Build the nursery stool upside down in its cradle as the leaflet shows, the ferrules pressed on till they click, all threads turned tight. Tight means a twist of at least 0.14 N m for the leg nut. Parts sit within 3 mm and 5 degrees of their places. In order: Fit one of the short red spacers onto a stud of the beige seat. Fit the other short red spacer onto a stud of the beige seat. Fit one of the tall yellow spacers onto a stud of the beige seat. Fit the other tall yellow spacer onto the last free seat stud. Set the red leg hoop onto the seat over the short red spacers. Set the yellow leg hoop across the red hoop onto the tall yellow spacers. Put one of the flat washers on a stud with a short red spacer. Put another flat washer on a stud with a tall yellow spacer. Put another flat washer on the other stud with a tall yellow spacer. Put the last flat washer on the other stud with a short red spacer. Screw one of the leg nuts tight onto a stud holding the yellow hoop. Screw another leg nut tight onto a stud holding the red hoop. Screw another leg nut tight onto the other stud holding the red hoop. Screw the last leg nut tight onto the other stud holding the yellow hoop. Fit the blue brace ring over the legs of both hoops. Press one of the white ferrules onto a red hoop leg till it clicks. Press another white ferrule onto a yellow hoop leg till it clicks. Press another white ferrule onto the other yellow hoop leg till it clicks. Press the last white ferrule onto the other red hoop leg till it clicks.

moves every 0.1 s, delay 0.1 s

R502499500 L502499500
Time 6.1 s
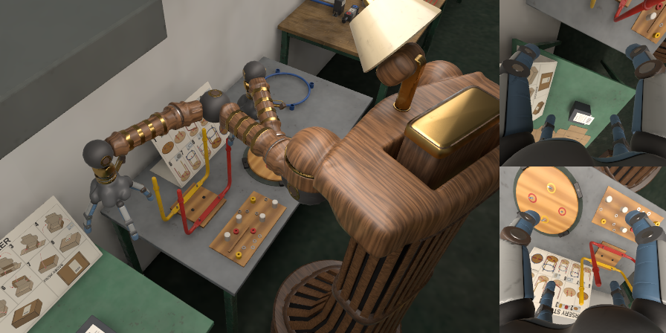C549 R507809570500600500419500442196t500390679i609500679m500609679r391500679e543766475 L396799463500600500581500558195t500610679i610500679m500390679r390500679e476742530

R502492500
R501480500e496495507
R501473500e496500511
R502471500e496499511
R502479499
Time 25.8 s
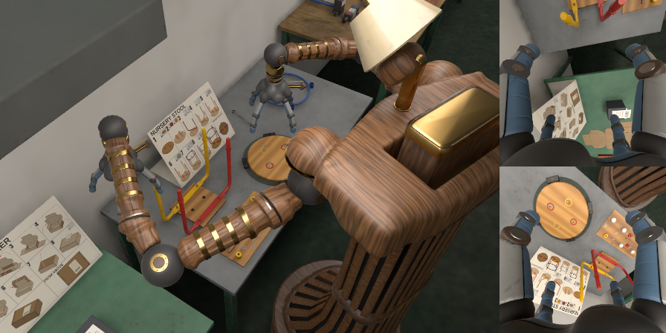C549 R525797579500600500430500428196t500390679i610500679m500609679r390500679e618750621 L401791480494600502600506504195t500610679i610500679m500390679r390500679e448755390

L508503492499496496500e500497499
L506501494499497497500e499497501
L505501496499498498500e500498499
hold
L502499499
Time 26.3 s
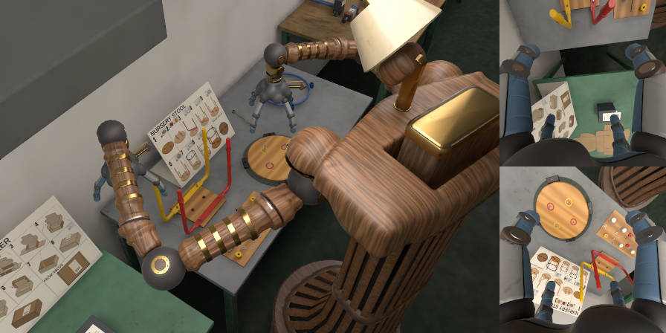C549 R525797579500600500430500428196t500390679i610500679m500609679r390500679e618750621 L404793477500600500599500510195t500610679i610500679m500390679r390500679e450753387

hold
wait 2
B499500508
B498501522
B497502538
B496502551
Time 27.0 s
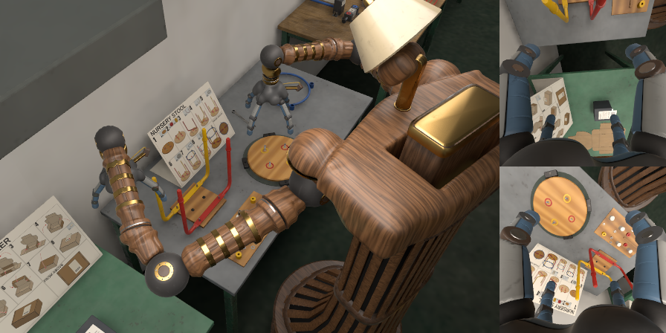C549 R520797575500600500433500425196t500390679i610500679m500609679r390500679e613750621 L404793467500600499599500515195t500610679i610500679m500390679r390500679e452752382

B495503561
B495503565
B495503565
L503498502 B495502560
B496502551
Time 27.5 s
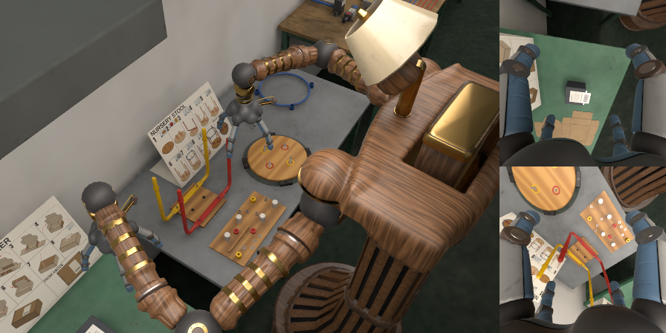C549 R496797547500600500453500412196t500390679i610500679m500609679r390500679e577750615 L409793416500600500593500538195t500610679i610500679m500390679r390500679e475752346

B497502537
B498501521
hold
hold
hold
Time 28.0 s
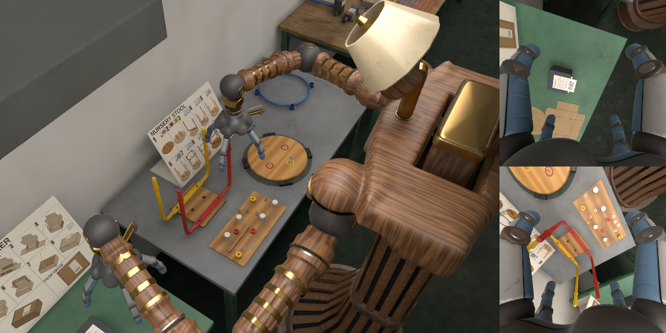C549 R489797536500600500462500408196t500390679i610500679m500609679r390500679e559750609 L414793396500600500589500546195t500610679i610500679m500390679r390500679e489753330

hold
hold
hold
hold
hold
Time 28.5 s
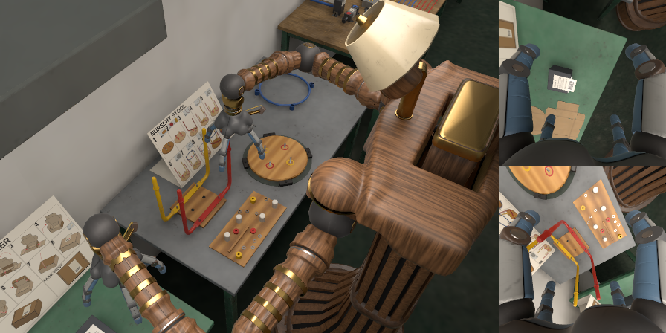C549 R489797535500600500462500408196t500390679i610500679m500609679r390500679e559750609 L414793396500600500589500546195t500610679i610500679m500390679r390500679e489752330

hold
Ri505500498r495500498
Ri517500492r483500492
Ri520500490r480500490
Ri523500487r477500487
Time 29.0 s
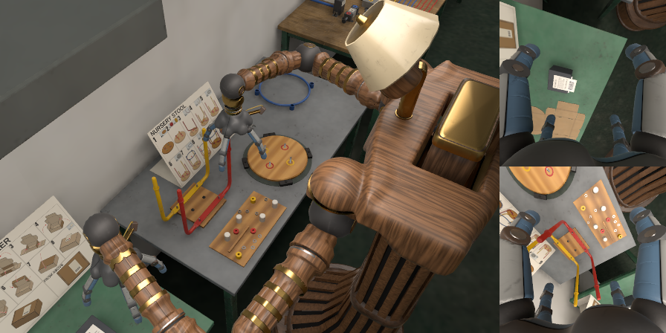C549 R489797536500600500461500408196t500390679i620500675m500609679r380500675e559750609 L414793396500600500589500546195t500610679i610500679m500390679r390500679e489752330

Ri518500489r482500489
Ri513500491r487500491
Ri509500493r491500493
hold
R502500500t500502500m500498500 L502499501t500498500i498500500m500502500r502500500
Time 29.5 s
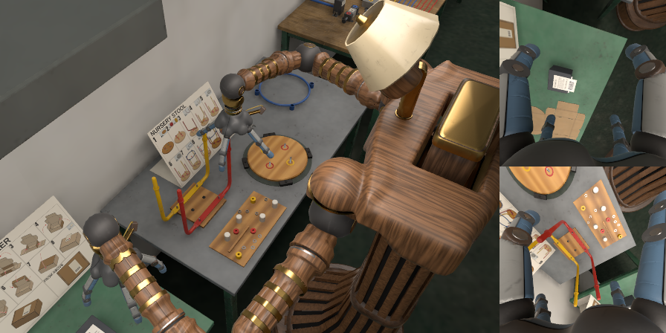C549 R489797536500600500461500408196t500390679i644500660m500609679r356500660e559750609 L414793396500600500589500546195t500610679i610500679m500390679r390500679e489752330

R503505497t500508500m500492500e499494500 L506500510t500492500i492500500m500508500r508500500e496492501
R505511495500499500500t500512500m500488500e500487502 L511500521t500488500i488500500m500512500r512500500e494482501
R506515494500498500500t500511500m500489500e500494501 L516500532t500490500i489500500m500511500r511500500e491471503
R506516494t500508500m500489500e499505499 L521501541t500492500i489500500m500511500r511500500e489461506
R506517493499498500500t500505500m500489500e499510498 L523502546t500495500i489500500m500511500r511500500e485472511
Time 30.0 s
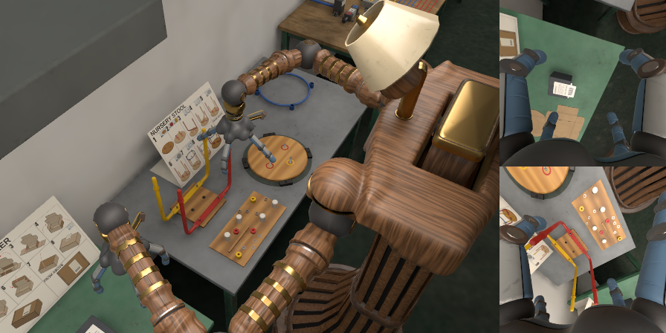C549 R490802533500600500463501407173t500404679i646500658m500596679r354500658e560747610 L419794407500600499589501546173t500597679i596500679m500404679r404500679e487745330

R506517493t500505500m500489500 L522502545t500495500i489500500m500511500r511500500e482491515
R505517493500499501500t500506500m500489500 L518502537t500494500i489500500m500511500r511500500
R505518493500498500500t500507500m500489500 L514502528t500493500i489500500m500511500r511500500
R505517493500498500500t500508500m500489500 L509500516t500492500i489500500m500511500r511500500
R506517493t500508500m500489500 Lt500491500i489500500m500512500r512500500
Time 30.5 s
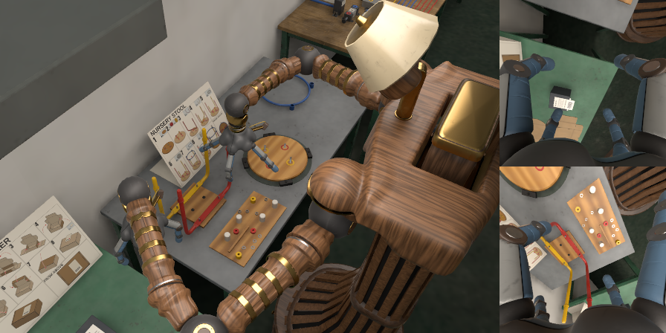C549 R492813529501600500466500406146t500414679i646500657m500579679r354500657e559753608 L428796427500600499589501546146t500587679i579500679m500421679r421500679e479738337

R506517493500499501500t500508500m500489500 Lt500491500i488500500m500512500r512500500
R506517493500498501500t500508500m500488500 Lt500491500i488500500m500512500r512500500
R506517494500498500500t500508500m500488500e499506497 Lt500491500i488500500m500512500r512500500
R506517494t500508500m500488500 Lt500491500i488500500m500512500r512500500
R505518493500499500500t500510500m500487500 Lt500489500i488500500m500512500r512500500
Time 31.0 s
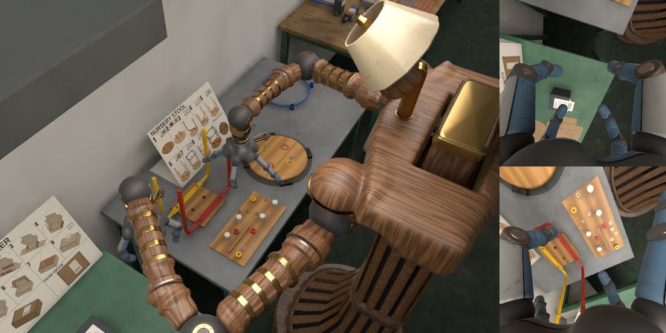C549 R495822526500600500469500405115t500427679i646500657m500561679r354500657e559758607 L429795427500600500589500546113t500572679i561500679m500439679r439500679e479738337

R505518493500498500500t500511500m500487500 Lt500488500i487500500m500513500r513500500
R506517494t500512500m500487496 Lt500488500i487500500m500513500r513500500
R506517494500499501500t500512500m500487490 Lt500487500i487500500m500513500r513500500
R506517493t500513500m500489488 Lt500487500i487500500m500513500r513500500
R505517493500498500500t500513497m500488488 Lt500487500i487500500m500513500r513500500
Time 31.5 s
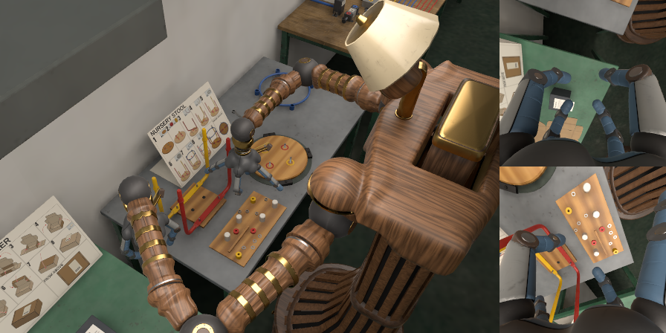C549 R497833522500600500471500404076t500445679i646500657m500540672r354500657e559764605 L429795427500600500589500546075t500552679i542500679m500458679r458500679e479738337

R505517493t500513491m500489493 Lt500487499i494500499m500506499r506500499
R506517494500499500500t500512488m500495496 Lt500487499i494500499m500506499r506500499
R506517494500499501500t500510488m500497499 Lt500491500i498500500m500502500r502500500
R505517493500498501500t500512492m500497499e499507496 Lt500496498i488500496m500512496r512500496
R506517493m500497500e498507495 Lt500499500i499500500m500501500r501500500
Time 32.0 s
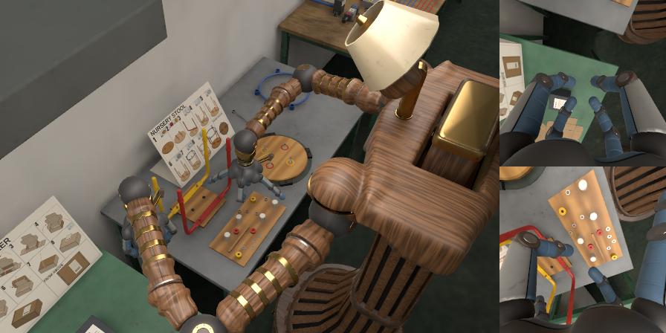C549 R500843518500600500474500404044t500466665i646500657m500529663r354500657e559770603 L429795427500600500589500546045t500534679i531500679m500469679r469500679e479738337

R505517494500499500500t500503502m500497499r501500500e499508496 Lt500499499i498500499m500502499r502500499
R505518493499498500500t500501500i497500503m500489494r503500503 Lt500488495i486500493m500514493r514500493
R505517493t500496499i499500500m500500501r499500499 Lt500500501i502500501m500498501r498500501
R506517493500499500500t500500498i500500499m500503502r499500499 Lt500500503
R506517493500498500500t500502499i502500498e503518493 Lt500498500i497500499m500503499r503500499
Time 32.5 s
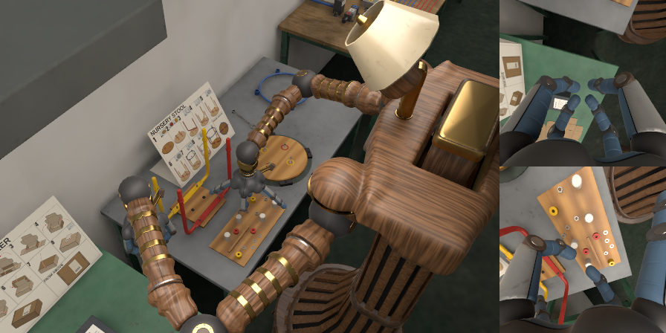C549 R502853514501600500476500403034t500470663i644500659m500523661r355500658e559775601 L429795427500600500589500546032t500529677i523500676m500477676r477500676e479738337

R506517493500498501500t500504500r497500497e504519493 Lt500499501i504500502m500496502r496500502
R506517494500499501500
R505517494500499500500
R505518493500499500500 Lt500501500
R505518493500498501500 Li501500500
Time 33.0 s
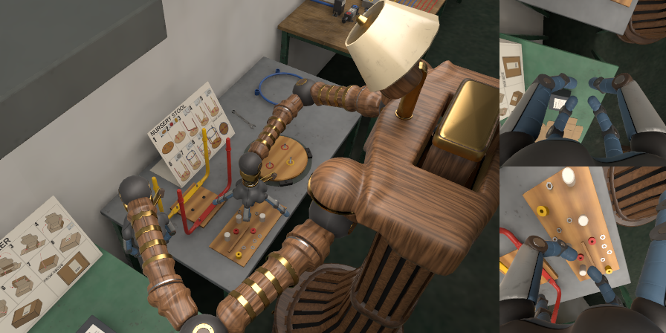C549 R504863510501600500479500402034t500473663i646500657m500527663r356500660e560783597 L429795427500600500589500546039t500529679i529500679m500471679r471500679e479738337

R505517493
R506517494500499500500
R505517494500499500500
R505518494500498500500
R506518494
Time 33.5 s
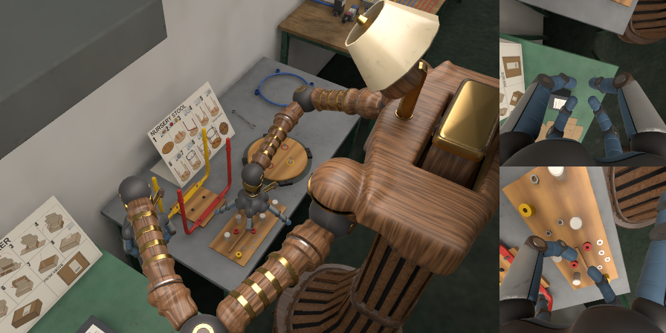C549 R506873506501600500482500402034t500473663i646500657m500527663r356500660e561788594 L429795427500600500589500546039t500530679i530500679m500471679r471500679e479738337

R504517495500499501500
R503516496
R503510498
hold
R501500501
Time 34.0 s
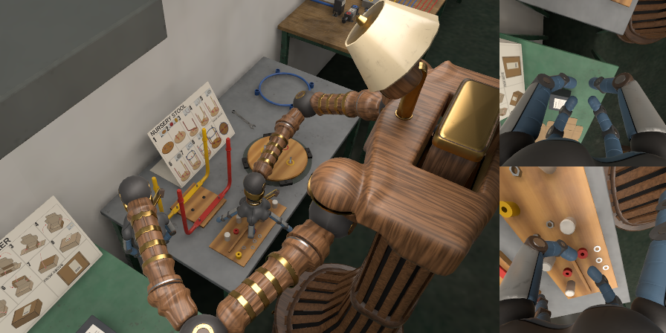C549 R508881504500600500484500401034t500473663i646500657m500527663r356500660e561793591 L429795427500600500589500546039t500530679i530500679m500471679r471500679e479738337

hold
hold
R501499500
hold
R500499500
hold
R501499500
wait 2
R501506500
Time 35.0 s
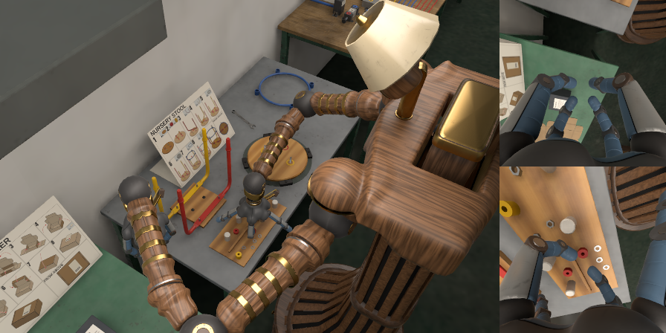C549 R507881504500600500484500401034t500473663i646500657m500527663r356500660e561793591 L429795427500600500589500546039t500530679i530500679m500471679r471500679e479738337

R501514500e499503496
R501516500
R501515500
R501512500
R502508500
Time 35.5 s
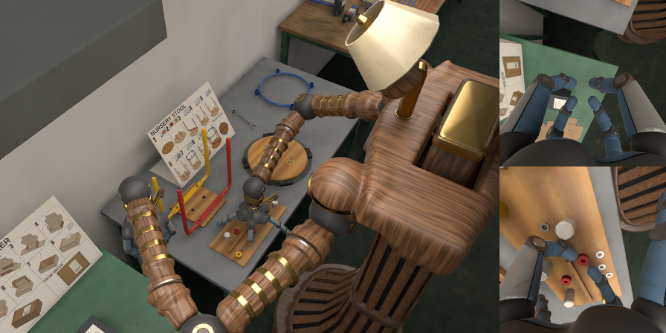C549 R507889504500600500484500401034t500473663i646500657m500527663r356500660e562794589 L429796427500600500589500546039t500530679i530500679m500471679r471500679e479738337

hold
hold
hold
Rt500505500m500495500r498500498
hold
Rt500505500m500495500
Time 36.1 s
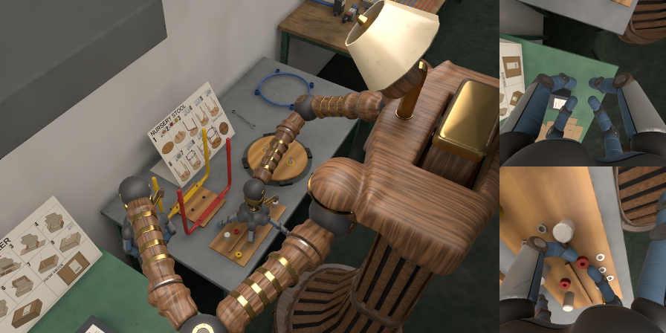C549 R507890504500600500484500401029t500476663i646500657m500525663r357500660e562796589 L429795427500600500589500546039t500530679i530500679m500471679r471500679e479738337

Rt500505500m500495500r497500497
Rt500505500m500495500
Rt500505500m500495500
R501500500t500502498i498500501m500496497r497500497
Rt500504495i493500506m500492493r501500500
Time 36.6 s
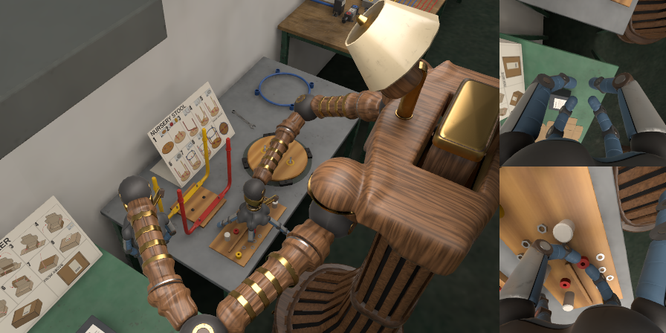C549 R507890504500600500484500401019t500482664i646500657m500520664r358500661e562795589 L429795427500600500589500546039t500530679i530500679m500471679r471500679e479738337

Rt500506494i492500506m500489491r504500504
Ri492500506r506500505
R501496500i492500506m500490494r506500504
R501490500i492500505r506500504
R502481503i492500505m501490494r505500504
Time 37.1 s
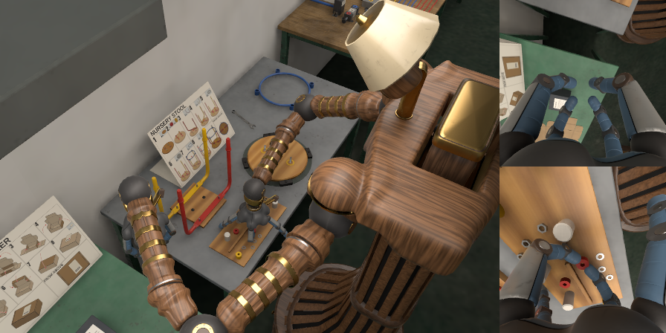C549 R507889504500600500484500401017t500482662i635500666m499519662r367500668e562795589 L429796427500600500589500546039t500530679i530500679m500471679r471500679e479738337

R504471506i492500505r507500504
R510470516500501500500i493500504
R519476530500502500500i493500504e520483528
R526484541500503499500i493500504r505500503
R528491545500503499500i494500503r506500503
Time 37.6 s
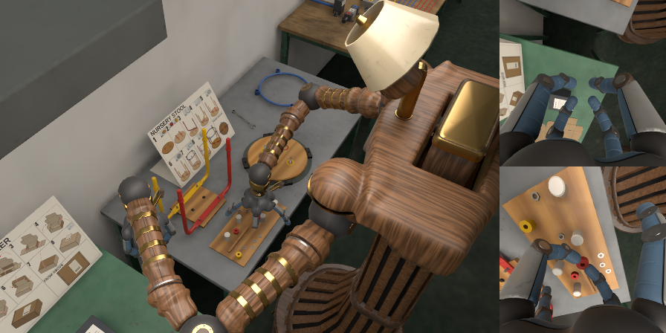C549 R513876514499600500482500402017t500482662i623500673m500519662r375500673e567789598 L428796427500600500589500546039t500530679i530500679m500471679r471500679e479738337

R528496546500503499500i494500503
R526498547500503500500
R524499548500504500500i497500502r503500501
R522499549500505499500e541481522
R519500550500505499500r503500501
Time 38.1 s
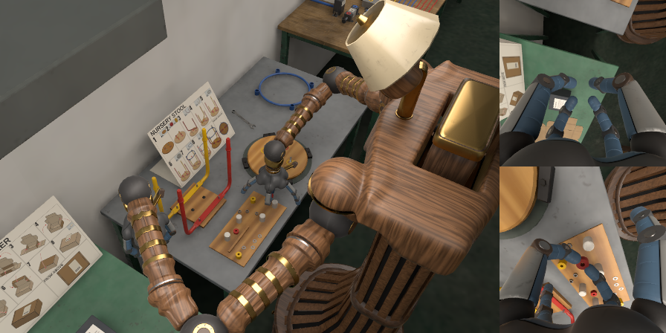C549 R527874540499600500475500403017t500482662i616500677m500519662r382500676e592781615 L429795427500600500589500546039t500530679i530500679m500471679r471500679e479738337

R515500551500506499500
R513499552500507499500
R512499552501507500500
R511499552501507500500
R511499552500507500500
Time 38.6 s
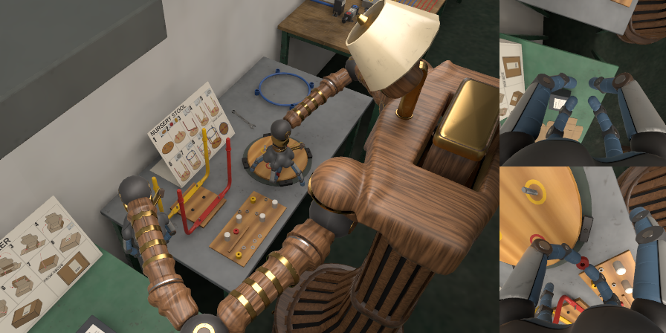C549 R534874568500600500463500407017t500482662i616500677m500519662r385500677e615772623 L429795427500600500589500546039t500530679i530500679m500471679r471500679e479738337

R512498552500507500500
R513497552501506500500
R513496552501506500500e524483504
R513496552500506500500
R513496551500505500500
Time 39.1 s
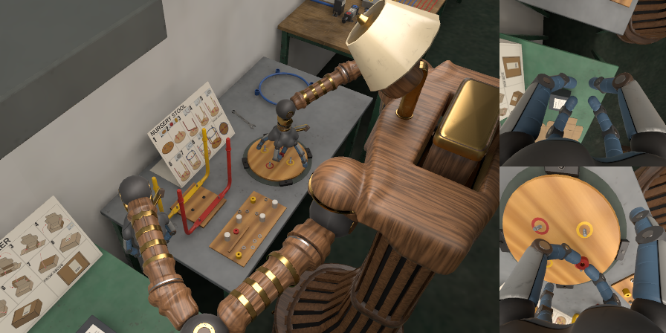C549 R541873598500600500452500412017t500482662i616500677m500519662r385500677e632764626 L429795428500600500589500546039t500530679i530500679m500471679r471500679e479738337

R513497550501505500500
R511499543501504500500
R509503532500503500500
R506505519501502500500e502499500
R503503507
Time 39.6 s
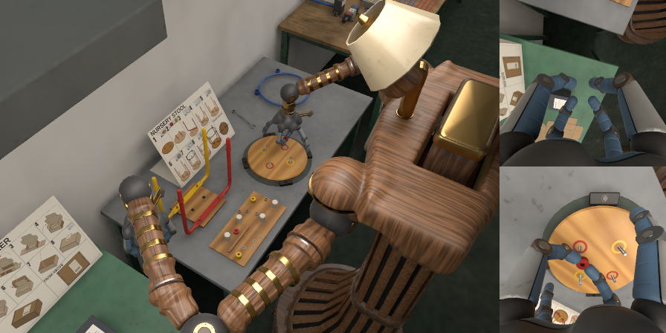C549 R546873620500600500446500416017t500482662i616500677m500519662r385500677e641760626 L429795428500600500589500546039t500530679i530500679m500471679r471500679e479738337

hold
hold
hold
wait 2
R500499499
hold
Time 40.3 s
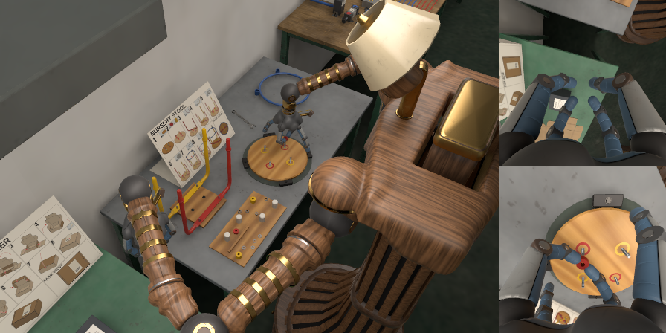C549 R547874621501600501445501416017t500482662i616500677m500519662r385500677e641759626 L429795428500600500589500546039t500530679i530500679m500471679r471500679e479738337

R500500500499500501500
hold
hold
R501499499t500507496i503500498r497500498
hold
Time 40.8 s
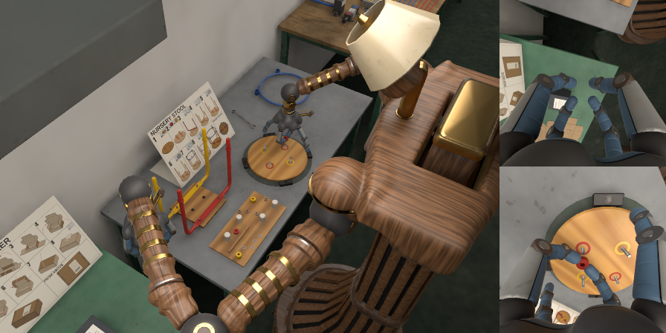C549 R546874621500600500445500416017t500482662i616500677m500519662r385500677e641759626 L429795428500600500589500546039t500530679i530500679m500471679r471500679e479738337

Ri503500498r496500498
Ri504500498r495500497
Ri504500497
Ri504500497r496500497
Ri505500497r495500497
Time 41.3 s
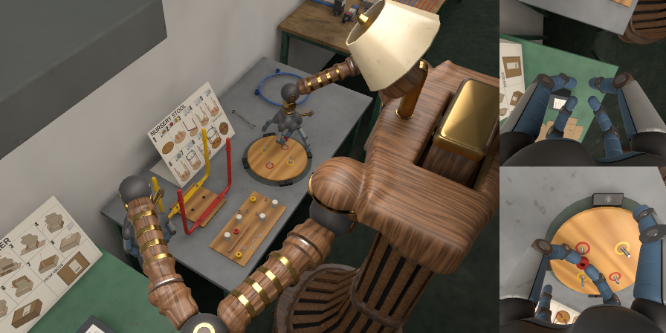C549 R546874621500600500445500416017t500482662i620500674m500519662r379500674e641759626 L429795428500600500589500546039t500530679i530500679m500471679r471500679e479738337

hold
hold
R501508500
R502517499
R501517499
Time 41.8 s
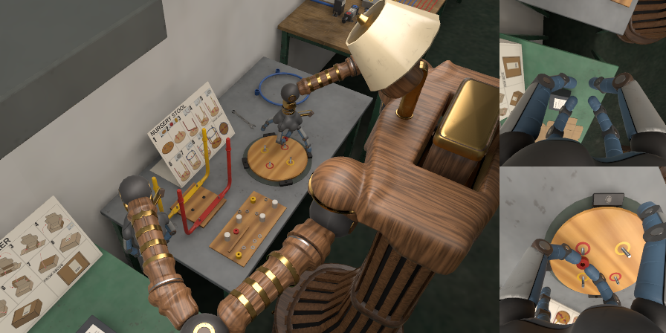C549 R546875621500600500445500416017t500482662i625500671m500519662r374500671e641760626 L429795428500600500589500546039t500530679i530500679m500471679r471500679e479738337

R501512501
R502509500
R501508499
R501508500
R501509500
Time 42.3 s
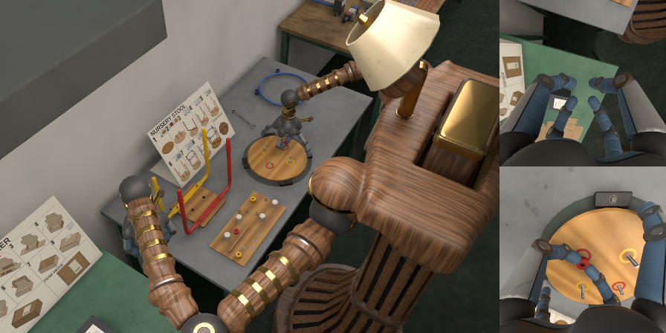C549 R547883621500600500445500416017t500482662i625500671m500519662r374500671e640765624 L429795428500600500589500546039t500530679i530500679m500471679r471500679e479738337

R501509500
R501508499
R501505499i504500497r495500497
Rr496500497
Ri502501498r498501498
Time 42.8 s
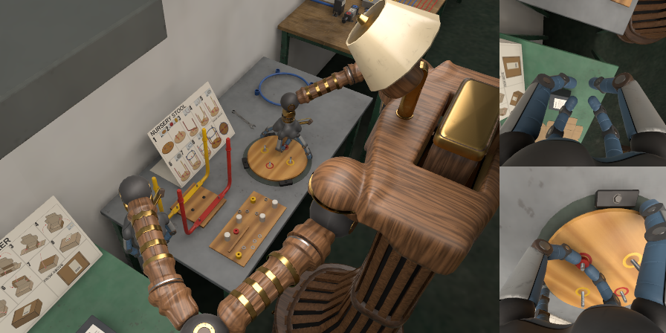C549 R547886621500600500445500416017t500482662i629499669m500519662r370499669e640768624 L429795428500600500589500546039t500530679i530500679m500471679r471500679e479738337

Ri503502497r498502498
Rt500505497i502502498m501492495r498501499
Rt500502499i500500501m500497499r500499500
Rt500499500i498498502m500501500r501499501
Rt500499500r502499501
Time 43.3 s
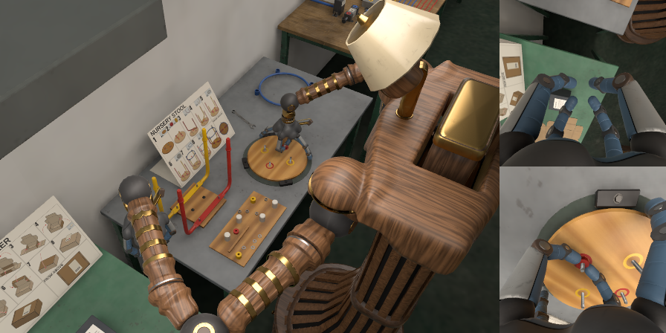C549 R547887621500600500445500416018t500482663i632501666m500519663r366500666e639768624 L429795428500600500589500546039t500530679i530500679m500471679r471500679e479738337

Rt500498499m500502499
Rt500498499m500502499
Rt500494500i503500498m500506500r497500499
Rt500494500i507501496r496500498
Rt500495501r493500496
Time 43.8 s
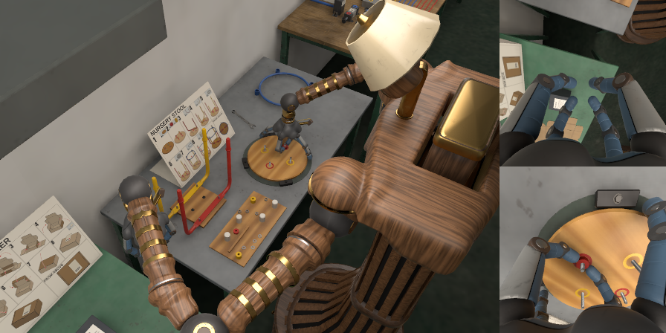C549 R547887621500600500445500416028t500476662i632499667m499524662r366499666e639768624 L429795428500600500589500546039t500530679i530500679m500471679r471500679e479738337

Ri510501494r494501496
R501497500i509500494m501500500r494501496
R500487499r495500496e497491503
R499478495500501500500i502500498r495500496e498487504
R493477479500504500500e494492503
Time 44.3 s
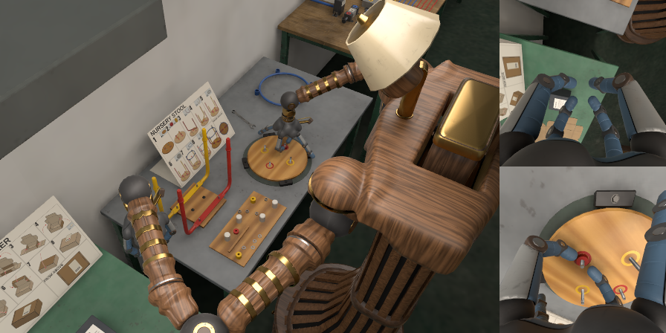C549 R546883621500600500445500416034t500473663i646500658m500527663r357500660e640766624 L429795428500600500589500546039t500530679i530500679m500471679r471500679e479738337

R487481462500507500500i501500499e487500502
R484489453500507500500i504500497
R483496450500508500500
R482498450500508500500i502500498
R482499449499508500500
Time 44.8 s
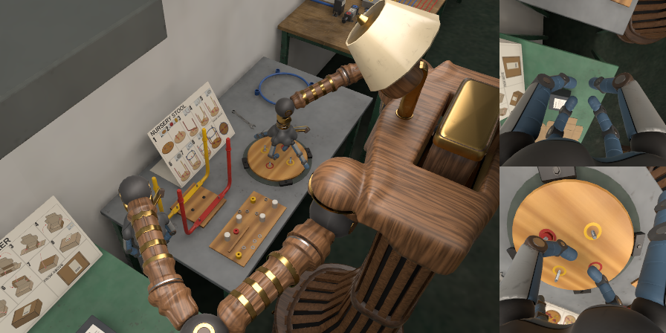C549 R538877598500600500434500425034t500473663i646500657m500526663r355500658e634767625 L429795428500600500589500546039t500530679i530500679m500471679r471500679e479738337

R483500449499509500500e470519494
R484501450500509500500
R484501450500510500500
R484501449500511500500
R485501449500512500500
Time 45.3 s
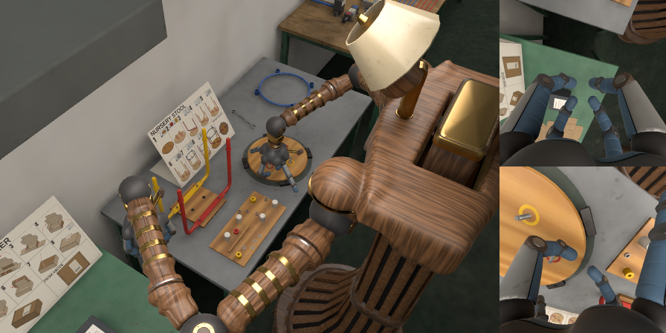C549 R529877570500600500421500439034t500473663i647500657m500526663r355500658e618779620 L429795428500600500589500546039t500530679i530500679m500471679r471500679e479738337

R485502450500512500500
R485502450500513500500e467526480
R483502450500513501500e466525478
R480500452500511501500
R477499453499508500500
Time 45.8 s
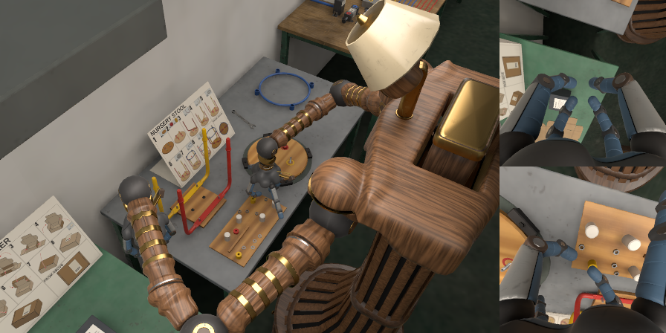C549 R519878542500600501408500460034t500473663i646500657m500526663r355500658e600794610 L429796427500600500589500546039t500530679i530500679m500471679r471500679e479738337

R473497455499506500500
R471496458500505501500e457511472
R469495459e456506472
R467495460500501501500e457503470
R467498461e459502468
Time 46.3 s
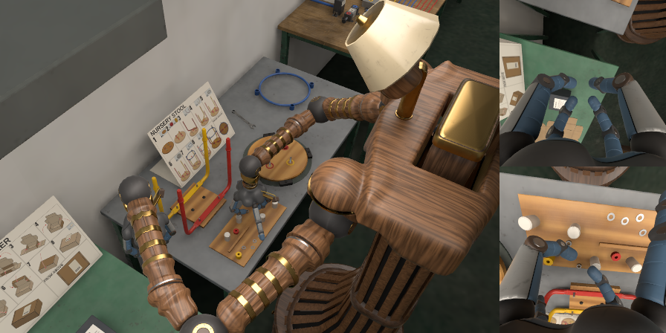C549 R502876517501600500405501469034t500473663i646500657m500526663r355500658e577803594 L428796427500600500589500546039t500530679i530500679m500471679r471500679e479738337

R469503464e464501469
R478511475e477503476
R489516487e490505486
R497512495499500502500e498504494
R500503500
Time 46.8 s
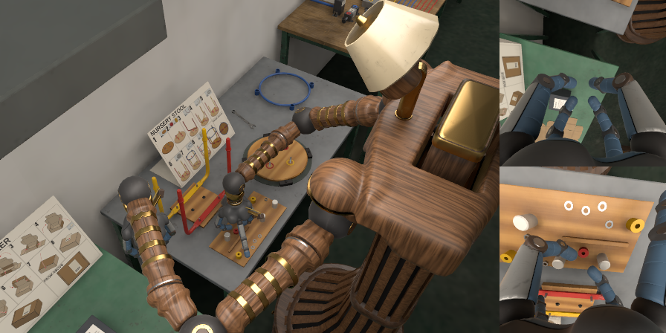C549 R490881503501600500405501469034t500473663i646500657m500526663r355500658e560804579 L428796427500600500589500546039t500530679i530500679m500471679r471500679e479738337

hold
hold
hold
hold
hold
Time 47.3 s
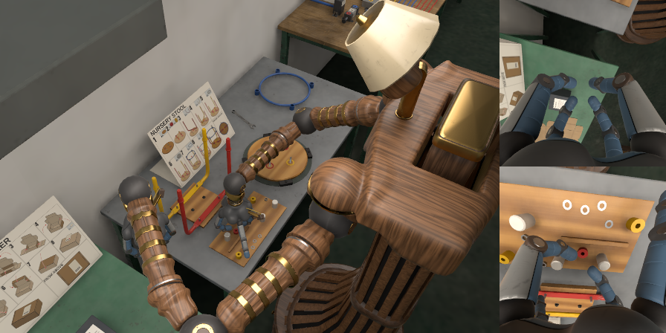C549 R490881503500600500405500469034t500473663i646500657m500526663r355500658e561804579 L429796427500600500589500546039t500530679i530500679m500471679r471500679e479738337

R502499501
hold
hold
hold
R501510500
R501520500
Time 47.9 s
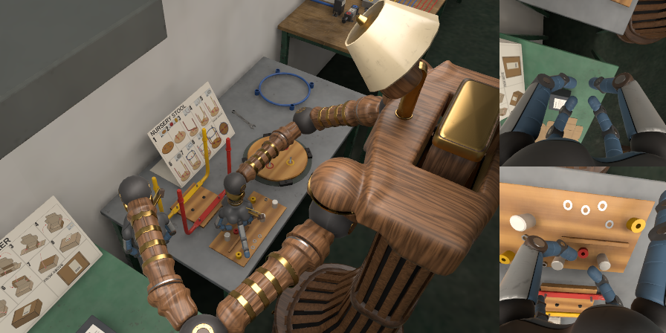C549 R490881503500600500405500469034t500473663i647500657m500526663r355500658e561804579 L429795427500600500589500546039t500530679i530500679m500471679r471500679e479738337

R501519500
R501513500
R502507500
hold
hold
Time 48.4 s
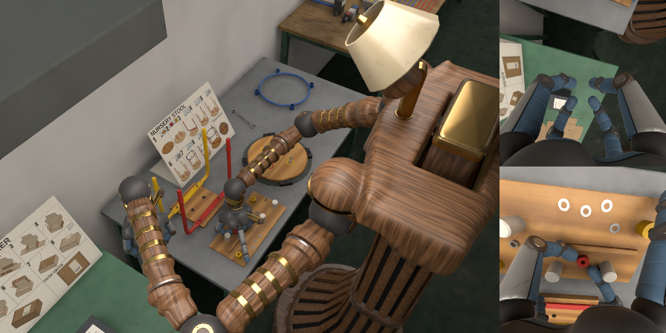C549 R490889503500600500405500469033t500474662i647500657m500526663r355500658e562807577 L429795427500600500589500546039t500530679i530500679m500471679r471500679e479738337

Rt500504501m500495500
hold
Rt500504501m500495500
R501500500t500504501m500495500
Rt500504501m500495500
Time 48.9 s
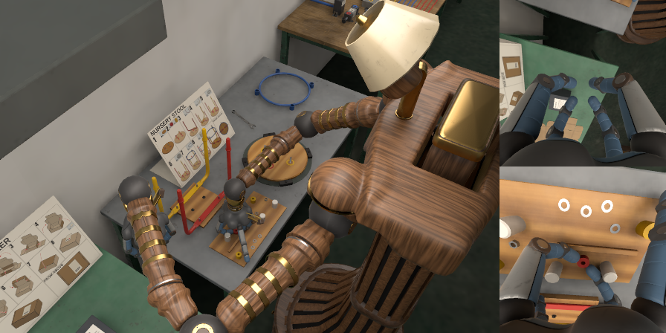C549 R490890503500600500405500469023t500479662i646500657m500521663r355500658e562807577 L429796427500600500589500546039t500530679i530500679m500471679r471500679e479738337

Rt500504501m500495500
Rt500501498i498500502m500496497r501500501
Rt500503496i493500506m500492494r505500505
Rt500506494i493500506m500489491r508500506
Rt500504497i492500506m500494495r508500506
